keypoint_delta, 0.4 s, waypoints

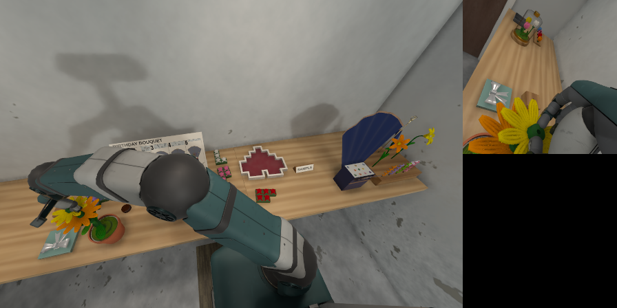R -529 530 224, 0 100 0, -97 0 24, 6, tips 17 30 106, 19 60 108, 7 43 70. Base. Head -12 49. Camera 797, 0 75 66, 100 0 0

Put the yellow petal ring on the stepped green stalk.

R502507499496499502505499500t500501500i500498499m500500501 B500500500
